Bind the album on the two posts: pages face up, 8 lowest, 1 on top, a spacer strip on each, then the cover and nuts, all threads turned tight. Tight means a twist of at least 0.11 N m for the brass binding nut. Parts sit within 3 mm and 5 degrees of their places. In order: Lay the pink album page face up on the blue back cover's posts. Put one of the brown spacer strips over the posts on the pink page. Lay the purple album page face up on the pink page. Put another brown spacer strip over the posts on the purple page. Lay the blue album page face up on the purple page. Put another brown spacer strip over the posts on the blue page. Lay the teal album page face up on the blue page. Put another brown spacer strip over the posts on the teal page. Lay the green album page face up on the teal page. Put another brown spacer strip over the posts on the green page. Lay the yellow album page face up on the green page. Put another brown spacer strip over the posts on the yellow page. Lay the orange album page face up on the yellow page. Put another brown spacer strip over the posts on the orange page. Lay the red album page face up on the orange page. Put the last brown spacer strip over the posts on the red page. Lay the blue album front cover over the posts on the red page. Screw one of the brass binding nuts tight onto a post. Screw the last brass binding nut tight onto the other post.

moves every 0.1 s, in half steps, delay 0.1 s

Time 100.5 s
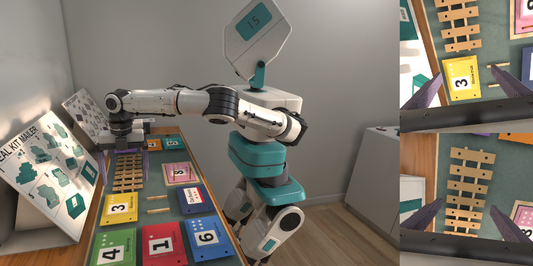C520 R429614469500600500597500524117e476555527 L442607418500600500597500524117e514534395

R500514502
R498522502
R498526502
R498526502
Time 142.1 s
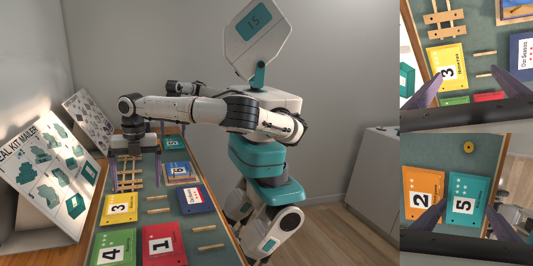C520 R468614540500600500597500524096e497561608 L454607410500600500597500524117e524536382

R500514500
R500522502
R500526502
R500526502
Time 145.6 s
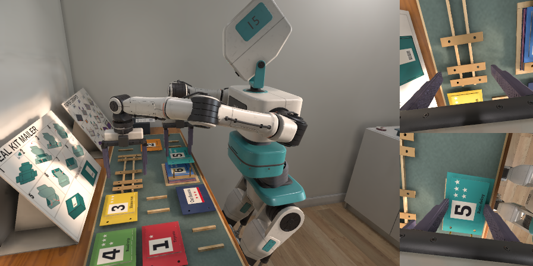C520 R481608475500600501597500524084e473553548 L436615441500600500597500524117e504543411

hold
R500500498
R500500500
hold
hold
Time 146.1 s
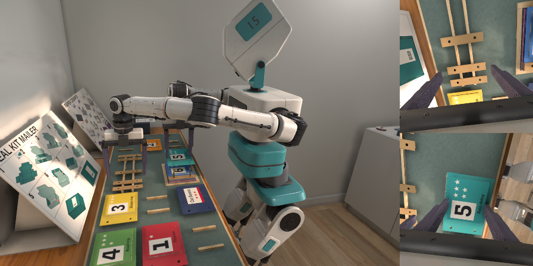C520 R481608471500600500597500524084e473553544 L436615441500600500597500524117e504543410

R501500492 L500492500
R504502484 L501482496
R505504483 L502468490
R505506483 L504462484
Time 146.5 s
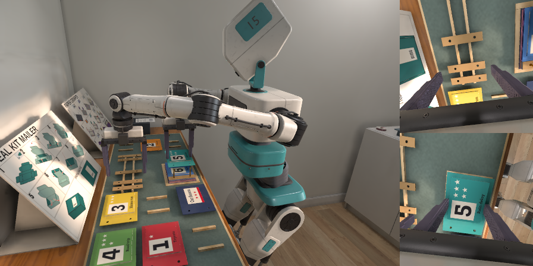C520 R482608469500600500597500524084e473553543 L436612441500600500597500524117e505542410

R504506488 L505474483
R501508494 L505490483
R499508496 L504498488
R500510498 L501500494
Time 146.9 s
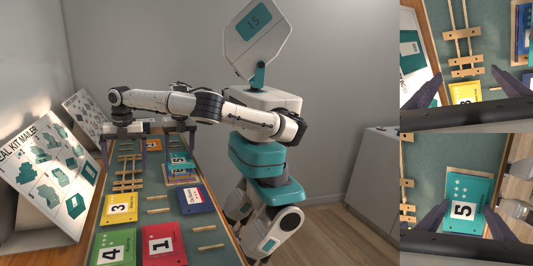C520 R482609466500600500597500524084e473553540 L437607437500600500597500524117e506539408

R500518500
R500526500 L500502498
R500532500
R500534500
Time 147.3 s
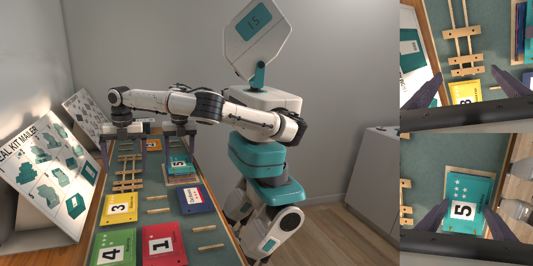C520 R482614466500600500597500524084e473555540 L437607436500600500597500524117e506539408

R500528500
R500516500500500500510
R500506500
hold
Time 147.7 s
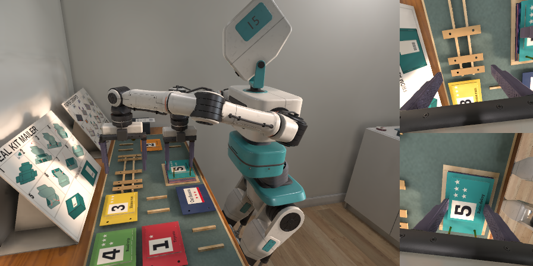C520 R482619466500600500597500524084e473558540 L437607436500600500597500524117e506539407

hold
hold
hold
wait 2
R500490500
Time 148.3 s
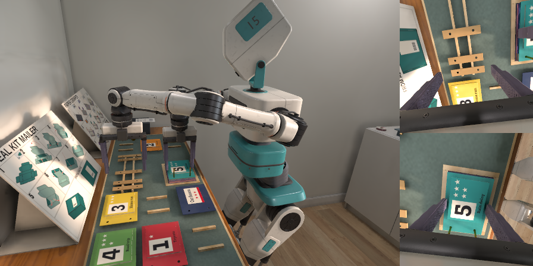C520 R482619466500600500597500524094e473558540 L437607436500600500597500524117e506539407

R495478503
R480458511
R460444520500500500523
R434454532
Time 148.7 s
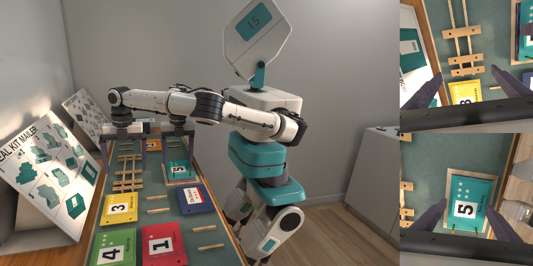C520 R480614467500600500597500524094e473556541 L437607436500600500597500524117e506539407

R412474543
R399490549
R397498551
R397504551500500500500 L500498502
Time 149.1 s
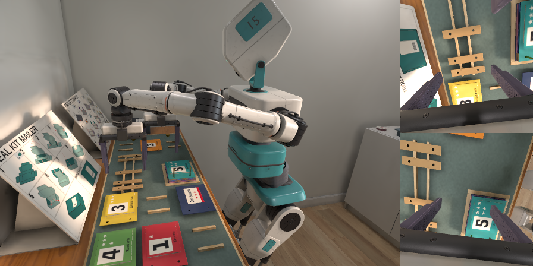C520 R460607477500600500597500524117e473553549 L437607437500600500597500524117e506539407

R397508551 L499498504
R397518551 L498500510
R399526549 L496504516
R408528545 L495518517
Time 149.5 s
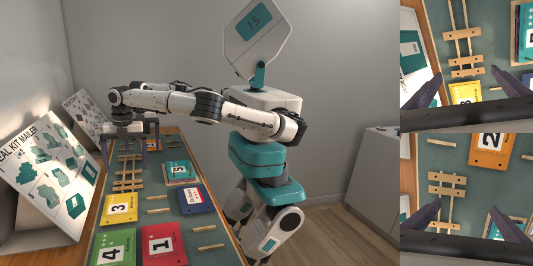C520 R440609488501600500597499524117e473555554 L437607438500600500597500524117e506539408

R424526537 L495532517
R450518523 L496536512
R474510510 L497528506
R490504502 L500516502
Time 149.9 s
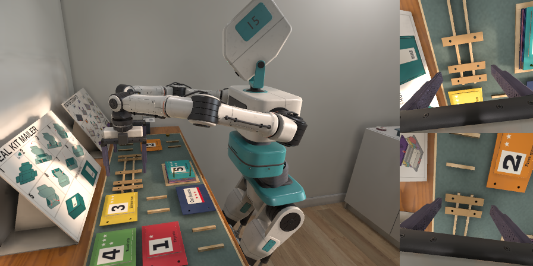C520 R423615496501600500597499524117e472556552 L436613441500600500597500524117e504542411

hold
R500500500
hold
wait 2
R500506500 L500506500
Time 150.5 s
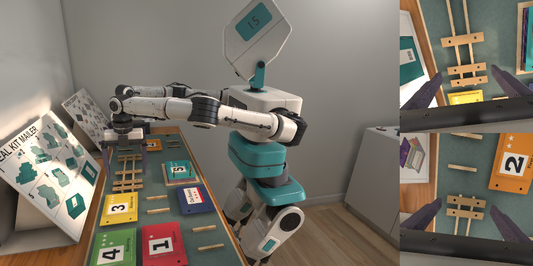C520 R422615496500600500597500524117e472557551 L436615441500600500597500524117e504543411

R500512500 L500512500e500500500
R500522502 L502522500e500502498
R500526502 L502526502
R500526502 L500526500
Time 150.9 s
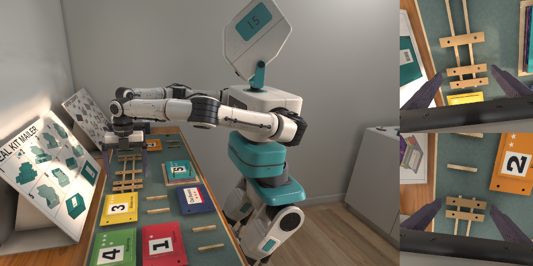C520 R422618497500600500597500524117e472558552 L436618442500600500597500524117e504543411

R500522500 L500522500
R500514500 L500516500
R500508500 L500508500
hold
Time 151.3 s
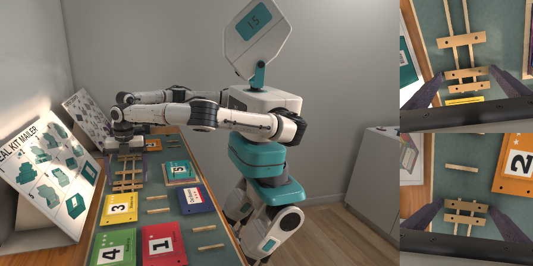C520 R422622497500600500597500524117e472560552 L436622442500600500597500524117e504546410

L500502500
R500500500500500500483 L500500500502500500483
hold
L500500500500500500500
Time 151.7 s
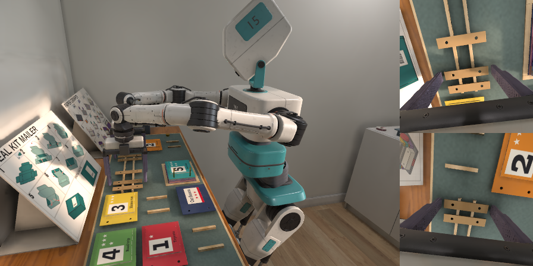C520 R422623497500600500597500524117e472560552 L436622441500600500597500524117e504546410

hold
hold
hold
R500500498500500500494
